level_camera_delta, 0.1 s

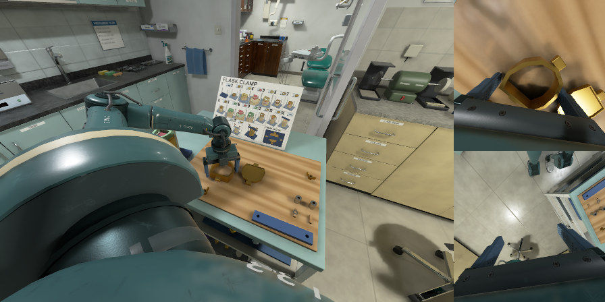R 428 190 -47, 0 100 0, -64 0 77, 110. L -20 488 443, 0 100 0, 97 0 22, 110. Base. Head 50 40. Camera 516, 0 65 76, 100 0 0

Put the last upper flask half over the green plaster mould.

L500500500500499500481 B500500500
